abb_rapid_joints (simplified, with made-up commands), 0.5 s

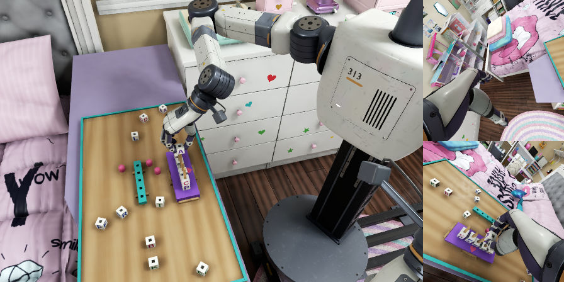R joints 75 75 -84 135 43 -84 88, 454 -313 890, 2 -1 -100, 91 -41 2, 18, tips 15 30 124, 21 63 125, 4 63 125, -12 58 121, -28 60 109. L joints 85 50 -54 105 65 -98 45, 575 244 1093, 0 0 -100, -100 0 0, 96, tips 15 12 123, 21 -106 124, 4 -106 125, -13 -107 122, -28 -104 102. Torso joints 627. Base. Camera 779 212 1546, -45 -53 -72, -77 64 1
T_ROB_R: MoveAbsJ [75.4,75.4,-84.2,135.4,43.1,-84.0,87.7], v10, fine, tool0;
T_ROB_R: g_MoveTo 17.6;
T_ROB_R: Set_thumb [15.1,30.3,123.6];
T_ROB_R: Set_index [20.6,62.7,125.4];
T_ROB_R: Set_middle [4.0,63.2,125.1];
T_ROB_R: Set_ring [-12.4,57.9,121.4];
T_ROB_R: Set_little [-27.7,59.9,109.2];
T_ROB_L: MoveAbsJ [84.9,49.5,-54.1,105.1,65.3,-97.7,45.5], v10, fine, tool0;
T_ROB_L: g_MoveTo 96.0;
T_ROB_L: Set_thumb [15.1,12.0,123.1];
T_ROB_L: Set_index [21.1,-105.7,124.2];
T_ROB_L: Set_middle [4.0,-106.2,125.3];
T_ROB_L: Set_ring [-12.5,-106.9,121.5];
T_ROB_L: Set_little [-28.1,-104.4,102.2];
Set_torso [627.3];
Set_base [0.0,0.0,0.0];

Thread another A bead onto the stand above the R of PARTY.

T_ROB_R: MoveAbsJ [73.1,75.0,-85.4,135.0,39.6,-82.7,89.1], v40, fine, tool0;
T_ROB_R: g_MoveTo 2.9;
T_ROB_R: Set_thumb [16.1,40.4,120.7];
T_ROB_R: Set_index [20.3,55.2,123.3];
T_ROB_R: Set_middle [4.6,59.3,123.3];
T_ROB_R: Set_ring [-12.5,58.0,121.5];
T_ROB_R: Set_little [-27.6,60.6,109.2];
